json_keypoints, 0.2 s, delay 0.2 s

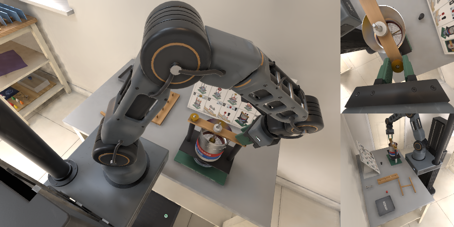R 282 -318 266, 11 36 -93, 96 -29 0, 27. Base. Camera -100 -217 741, 57 25 -78, 45 -89 5
{"arm": {"points": [268.7, -361.4, 377.3, 259.6, -311.3, 266.2, 304.6, -324.7, 266.4]}, "base": [0.0, 0.0, 0.000]}

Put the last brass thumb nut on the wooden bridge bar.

{"arm": {"points": [269.9, -361.1, 377.2, 256.0, -309.4, 266.0, 310.7, -325.7, 266.3]}, "base": [0.1, 0.0, 0.000]}
